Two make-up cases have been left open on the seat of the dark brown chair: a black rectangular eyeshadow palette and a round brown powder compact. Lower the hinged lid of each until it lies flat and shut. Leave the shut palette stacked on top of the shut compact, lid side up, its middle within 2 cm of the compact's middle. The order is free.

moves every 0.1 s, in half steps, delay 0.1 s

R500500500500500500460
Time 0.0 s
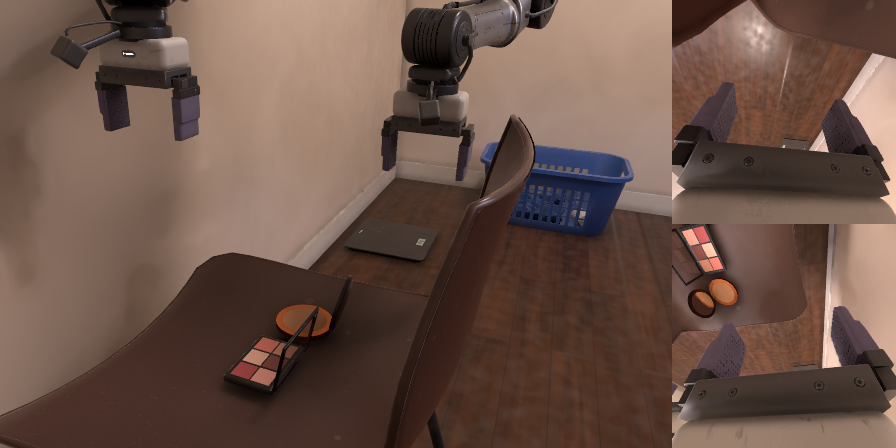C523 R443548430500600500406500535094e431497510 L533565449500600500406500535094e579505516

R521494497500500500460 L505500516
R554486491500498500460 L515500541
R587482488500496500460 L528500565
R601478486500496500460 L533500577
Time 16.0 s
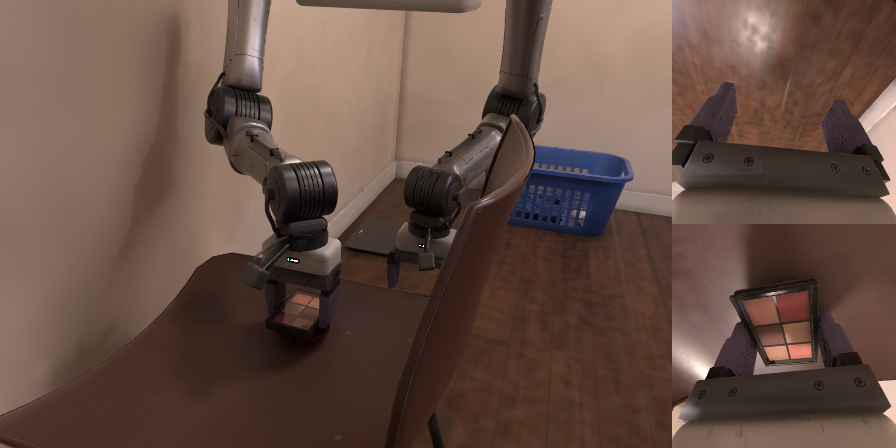C523 R491610424500600500406500535066e458559499 L540625469500600500406500535094e588559533

hold
R500502500
hold
R500496500500500500518
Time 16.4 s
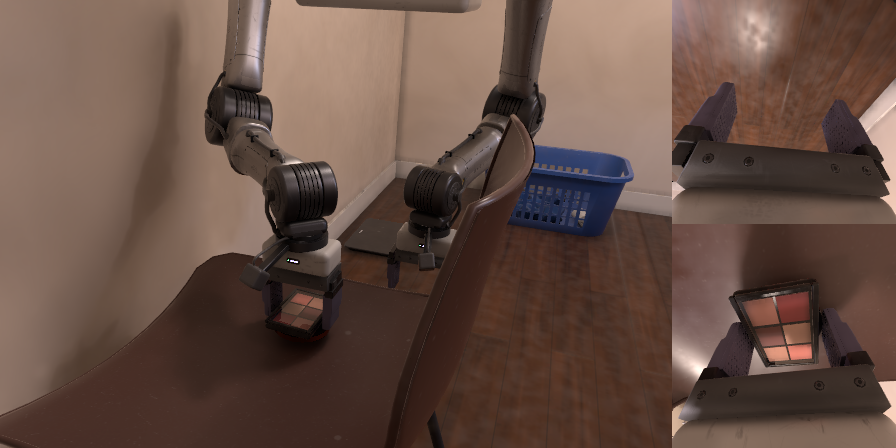C523 R491611424500600500406500535076e458559499 L540625469500600500406500535094e588559533

R502472501
R502444505
R507426521
R513422536
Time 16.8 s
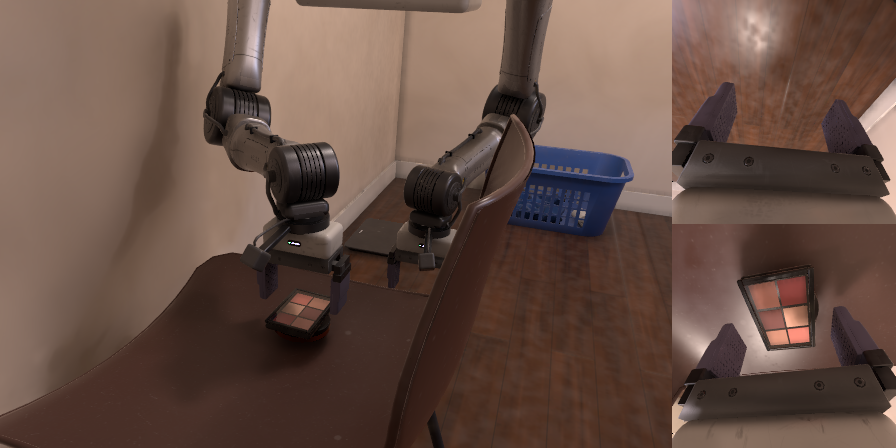C523 R491602425500600500406501535094e457559499 L540625469500600500406500535094e588559533

R514434538e492506516
R512452530
R505474516
hold
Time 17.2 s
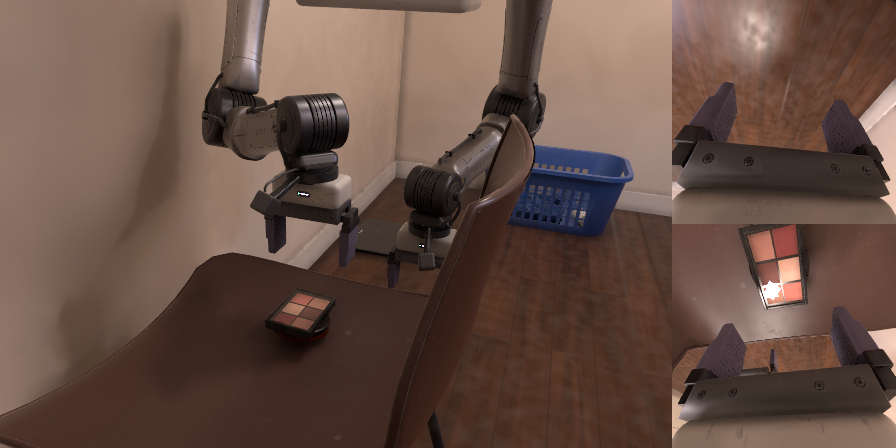C523 R493590432501600500406501535094e456560503 L540625469500600500406500535094e588559533

hold
hold
hold
hold
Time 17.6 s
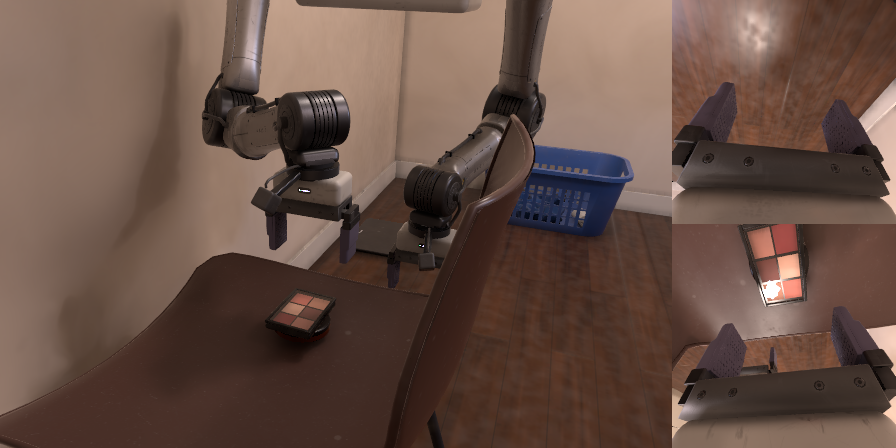C523 R494589433500600500406500535094e456560503 L540625469500600500406500535094e588559533

hold
hold
hold
hold
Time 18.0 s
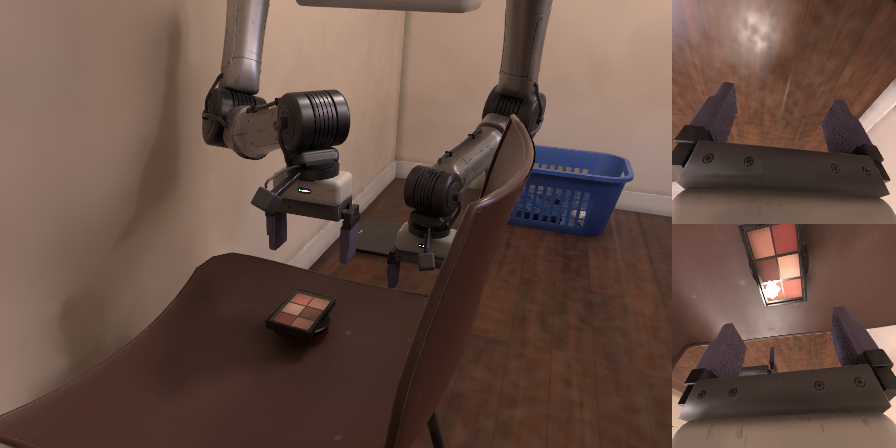C523 R494589433500600500406500535094e456560503 L540625469500600500406500535094e588559533

done
